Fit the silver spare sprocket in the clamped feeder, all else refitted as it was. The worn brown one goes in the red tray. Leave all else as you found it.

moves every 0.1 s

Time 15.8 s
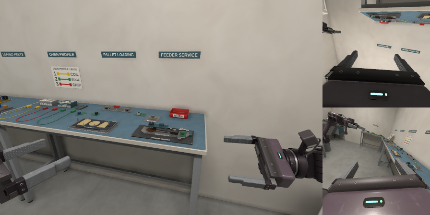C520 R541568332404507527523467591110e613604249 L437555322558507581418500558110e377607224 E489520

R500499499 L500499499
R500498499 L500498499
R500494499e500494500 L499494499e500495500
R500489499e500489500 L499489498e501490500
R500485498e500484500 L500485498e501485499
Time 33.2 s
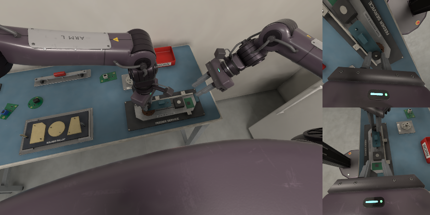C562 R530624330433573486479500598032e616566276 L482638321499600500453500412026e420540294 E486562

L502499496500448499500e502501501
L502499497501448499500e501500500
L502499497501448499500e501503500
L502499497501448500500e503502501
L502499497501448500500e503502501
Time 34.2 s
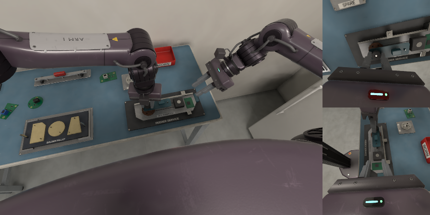C562 R530624330433573486479500598032e616566276 L483639321499600500600501501026e419544294 E486562

hold
hold
hold
L499499499500500500500
hold
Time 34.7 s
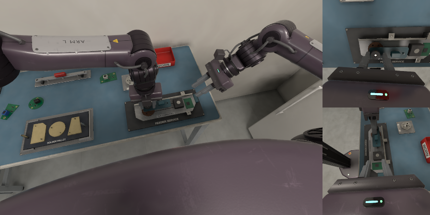C562 R530625330433573486479500598032e615566277 L483639321499600500599500510037e419545295 E486562

hold
hold
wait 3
L499500499
L498500499
hold
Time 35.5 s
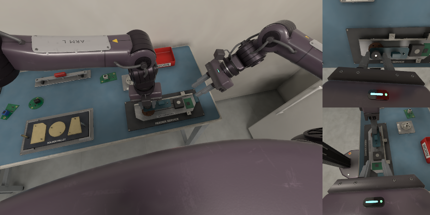C562 R530625330433573486479500598032e616566277 L482639321500600500599500510037e419545294 E486562

hold
L499499499
hold
L499499499500510500500
L499499499500531500500
L500499499500547500500
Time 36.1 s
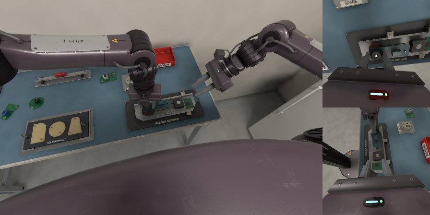C562 R530625330433573486479500598032e616566277 L482639321500600500600500498037e419544294 E486562

L499500499500552500500
L499500498500553500500e505484500
L499499498500553500500
L500499499500552500500
L499499499500552500500e510486500
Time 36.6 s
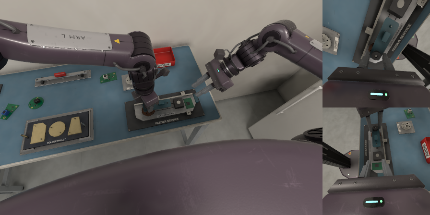C562 R530625330433573486479500598032e616566277 L482639321500600500544500410037e422536294 E486562

L499499499500553500500
L499499498500553500500
L499499498500552500500e512485499
L499499499500552500500
L500499499500553500500
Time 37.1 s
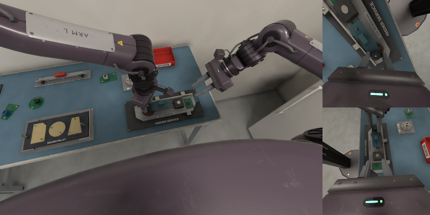C562 R530625330433573486479500598032e616566277 L482639321500600500456500410037e427527293 E486562

L500500499500552500500e513484497
L499500499500552500500
L499499499500553500500
L499499498500553500500e507494499
L499499499500552500500e502500500
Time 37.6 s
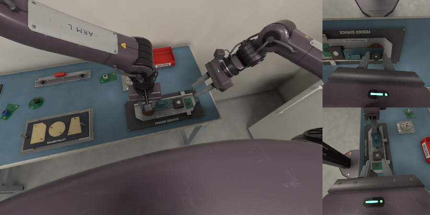C562 R529625330433573486479500598032e615566277 L482639321499600500400499500037e432520292 E486562

L499499499500552500500e501501500
L499499499500552500500e501502501
L499499499500552500500e500502501
L500500499500553500500e502501501
L500500499500553500500e503500500
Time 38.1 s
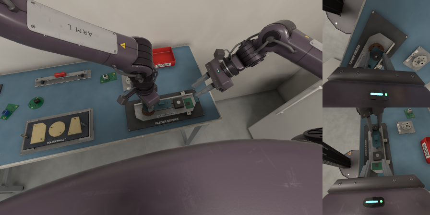C562 R530625330433573486479500598032e616566277 L482639321500600500447499585037e433520292 E486562

L499499499500552500500e501502501
L499499498499552500500e499503501
L499499499499553500500e503500500
L499500499500553500500e503500500
L500499499500553500500e500502501
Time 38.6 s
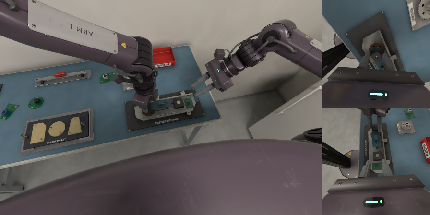C562 R530625330433573486479500598032e616566277 L482639321500600500543500590037e433519292 E486562

L499499498500553500500
L499499499500552500500e510492498
L499499499500549500500
L500500499500541500500
L500500498500535500500e527483492
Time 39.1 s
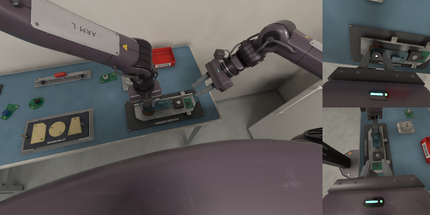C562 R530625330433573486479500598032e615566277 L482639321500600500598500519037e437516290 E486562

L499500498500529500500e544476485
L498498499500515500500e533484488
L499498499500504500500
hold
L498500499500500500463
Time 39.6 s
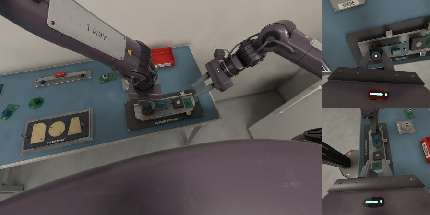C562 R529625330433573486479500598032e615566277 L482639321500600500600500492037e449508286 E486562

hold
hold
hold
hold
hold
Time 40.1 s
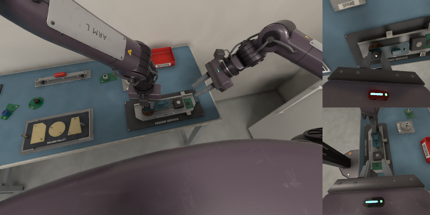C562 R529625330433573486479500598032e615566277 L482639321500600500600500492027e449508285 E486562

L499499499500493500500e493505504
L499499499500473500500e473516512
L499499499500455500500
L499499499500448500500e472522511
L499499499501447500500e471525510
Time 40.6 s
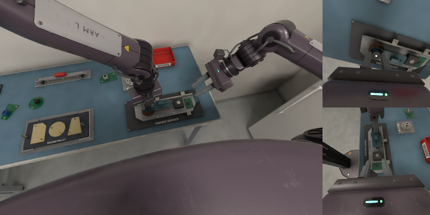C562 R529625330433573486479500598032e615566277 L482639321500600500588500548027e438515290 E486562

L499499499501447500500
L498499498500448499500
L498499498501448499500
L498499498501447500500
L498499498501447500500
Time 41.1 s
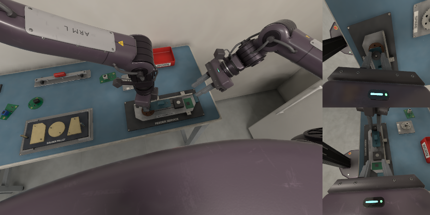C562 R529625330433573486479500598032e615566276 L482639321500600500505500600027e427525293 E486562

L498499498501448500500
L498499498500448500500
L498499497500447500500
L498499497501447500500e496514502
L498499497500448500500e497508501
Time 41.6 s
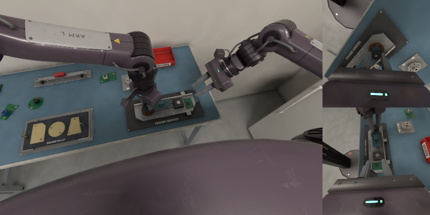C562 R529625330433573486479500598032e615566276 L482639321500600500418500557027e422534294 E486562

L499499497500448500500
L499499497500448500500
L499499497500448500500
L499499497500447500500e500512501
L499499497500447500500e504502501
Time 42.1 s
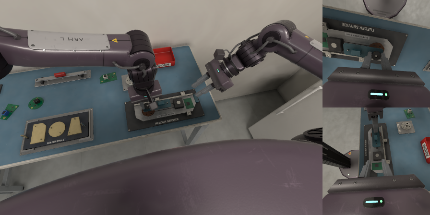C562 R529625330433573486479500598032e616566276 L482639321500600500408500461027e419541294 E486562

L499499497500448500500e504501501
L499499497500448500500e504500501
L500499497500448500500e504501501
L500499497500448500500e503502501
L500499497500448500500e504499501
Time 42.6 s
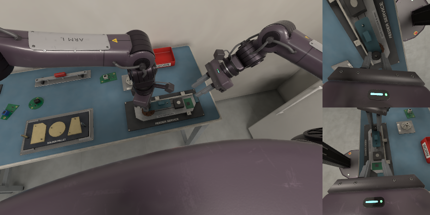C562 R529625330433573486479500598032e615566276 L482639321500600500473500404027e419542294 E486562

L500499497500448500500e504500501
L500499498500447500500e502498500
L500499498500447500500e501500500
L500499498500448500500e503501501
L500499498500448500500e501503501
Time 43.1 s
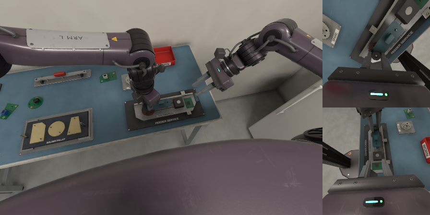C562 R530625330433573486479500598032e616566276 L482639321500600500574500433027e419541294 E486562

L500499498501447500500
L499499498501447500500
L499499498500454500510e498512500
L499499498500474500500
hold
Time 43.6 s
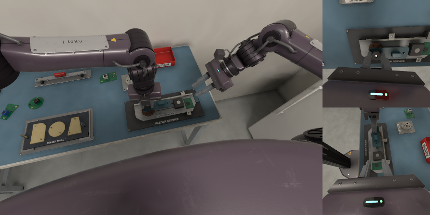C562 R530625330433573486479500598032e616566276 L482639321500600500600500508027e418546294 E486562

hold
hold
hold
hold
hold
L500499499500522500500e506481501
